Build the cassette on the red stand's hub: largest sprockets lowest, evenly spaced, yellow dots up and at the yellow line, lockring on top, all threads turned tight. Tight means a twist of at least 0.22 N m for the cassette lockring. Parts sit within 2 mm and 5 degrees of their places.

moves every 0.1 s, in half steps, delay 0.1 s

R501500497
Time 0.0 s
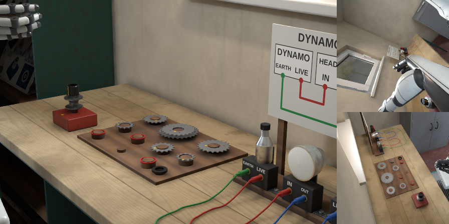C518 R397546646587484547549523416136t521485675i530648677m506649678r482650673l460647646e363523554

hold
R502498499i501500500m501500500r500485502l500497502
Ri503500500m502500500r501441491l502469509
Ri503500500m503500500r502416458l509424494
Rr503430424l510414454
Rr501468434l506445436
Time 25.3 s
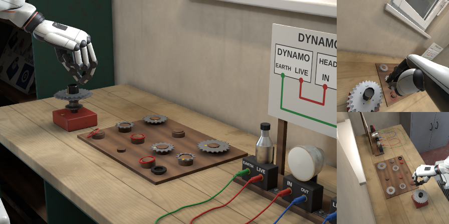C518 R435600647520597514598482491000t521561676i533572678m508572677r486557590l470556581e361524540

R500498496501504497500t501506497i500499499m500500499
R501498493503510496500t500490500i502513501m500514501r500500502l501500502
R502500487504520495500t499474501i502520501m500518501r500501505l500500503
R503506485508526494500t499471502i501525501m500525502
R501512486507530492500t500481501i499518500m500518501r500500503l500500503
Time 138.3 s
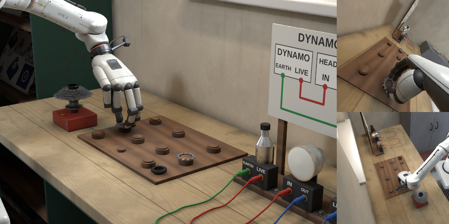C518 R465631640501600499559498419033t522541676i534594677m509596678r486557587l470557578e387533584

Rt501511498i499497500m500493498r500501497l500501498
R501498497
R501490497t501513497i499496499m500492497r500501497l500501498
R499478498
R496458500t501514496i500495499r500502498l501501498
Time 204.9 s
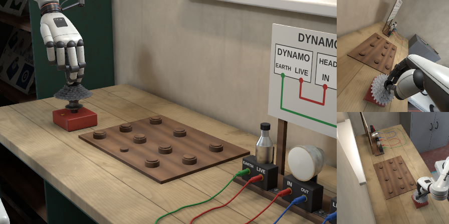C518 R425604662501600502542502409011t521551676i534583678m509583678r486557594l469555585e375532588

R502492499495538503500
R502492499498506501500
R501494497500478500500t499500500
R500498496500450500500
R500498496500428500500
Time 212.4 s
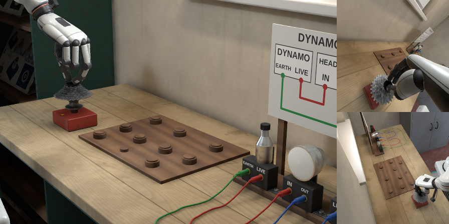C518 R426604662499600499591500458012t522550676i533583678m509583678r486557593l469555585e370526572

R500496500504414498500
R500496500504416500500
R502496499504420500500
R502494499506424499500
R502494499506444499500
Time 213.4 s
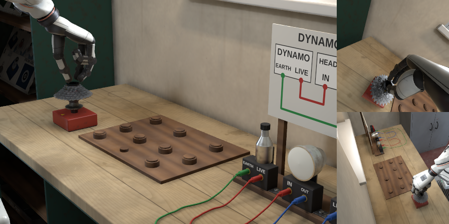C518 R427603663500600500580500560012t522550676i533583678m509583678r486557594l469555585e362524545

R499512498500494500500
R499524498
R501520497501520502500
R502520495498550501500
R500520496497572499500
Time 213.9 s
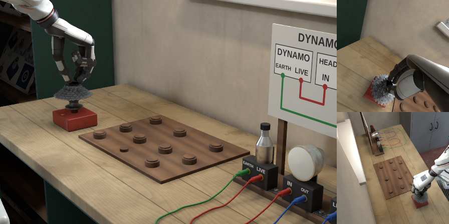C518 R426604662499600501585500553012t521550676i533583678m509583678r486557594l469555585e362523546

R500520496497584499500
R500520496496592497500
R498520496495592498500
R498520496493592499500t501499501
R498520496494590501500
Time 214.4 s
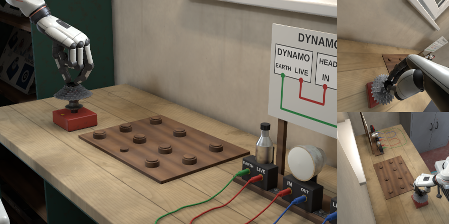C518 R426604662500600503597501474012t521550676i533583678m509583677r486557594l469555585e367524563

R499518498494590501500m500499501
R499518498494590501500
R497518499494592501500t501499501
R498518501494590501500
R498508501494568501500m501500500
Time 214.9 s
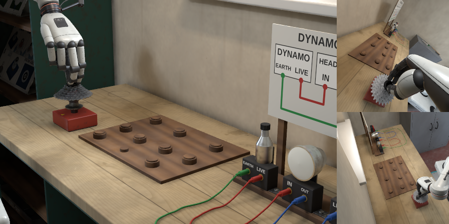C518 R425604661500600502551502414012t521550677i533583678m509583678r486557594l469555585e375532587

R500496500496538502500
R502492499498508501500
R501494497498480501500m499500500
R500498496498452501500
R501498497500428500500t500500499
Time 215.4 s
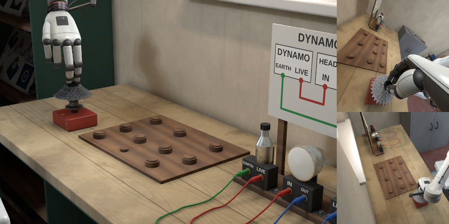C518 R425604662500600500531500405012t522549677i533583678m509583678r486557594l469555585e379536595

R501496497502418499500
R501496497502416499500
R501496497504414498500
R502496499504414500500
R502496499504416500500
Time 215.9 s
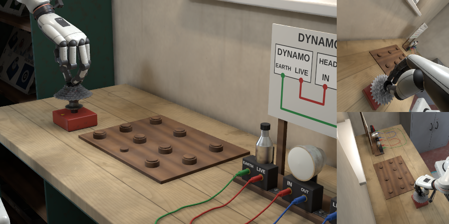C518 R426604662499600499589500455012t522550676i533583678m509583678r486557594l469555585e371527576

R502496499504414500500
R502496499504414500500
R500496500504416500500
R500496500506422499500
R502494499506428499500
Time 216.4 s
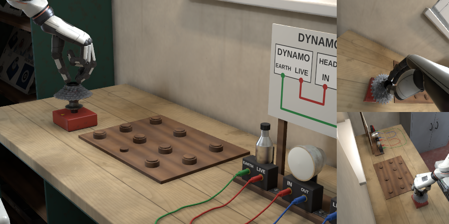C518 R426604662499600498596502528012t522549676i533583678m509583678r486557594l469555585e365523553

R504504498506448499500
R504518498506472499500
R500518496503508501500
R499520494500544500500
R500520496500568500500t500500501m501501500
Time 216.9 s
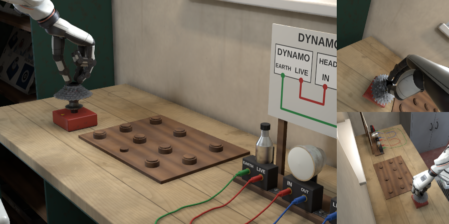C518 R426604662500600500583500556011t521550676i533583678m509582678r486557594l469555585e362523546

R500520496497584499500t500500501
R500520496496590500500
R500520496495592498500
R500520496495592498500t501498501m500501501
R499520498495592498500
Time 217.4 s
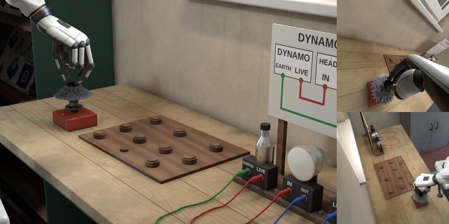C518 R426604662499600502598501479011t520551676i533583678m509583678r486557594l469555585e367524561

R499518498493590499500t502498501
R499518498493590499500t503498501
R500518500494590501500m499501500
R500518500494592501500t504498500
R500510500494576501500
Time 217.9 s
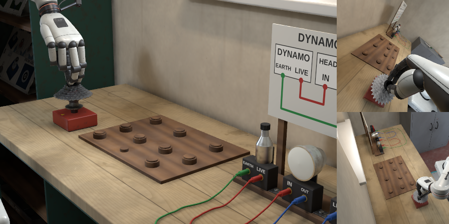C518 R425604662500600502548502412011t520551677i533583678m509583678r486557594l469555585e374531586

R499498498494548501500
R501490497496518502500t503497501
R502492499498490501500t500499500m501499500
R501496497500460500500t498501500
R500500496500434500500
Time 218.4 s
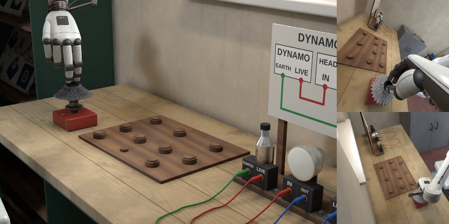C518 R425604662500600500528500404014t523548677i533583678m509583678r486557594l469555585e379536595

R500498496502420499500
R501496497502416499500
R501496497502416499500
R502496499504416498500
R502496499504414500500
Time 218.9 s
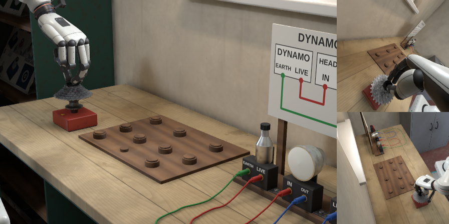C518 R426604662499600499587500451012t521550677i533583678m509583678r486557594l469555585e371527577

R502496499504414500500
R502496499504414500500
R500496500504416500500
R500496500506420499500
R502496499506426499500
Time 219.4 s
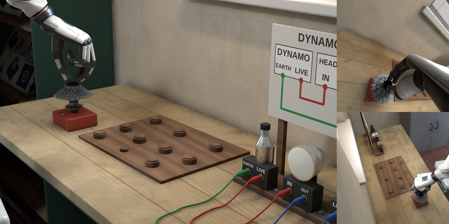C518 R426604662499600498595501530012t521550677i533583678m509583678r486557594l469555585e365523554

R504494498506442499500
R504494498506474499500
R501496497504494500500
hold
R501498497
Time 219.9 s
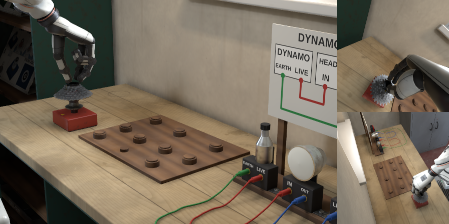C518 R427603663500600500580500560012t521550677i533583678m509583678r486557594l469555585e362524545

R501504497500498500500
R499518498500492500500
R499524498500504500500
R500522496499534503500
R500522496498560501500
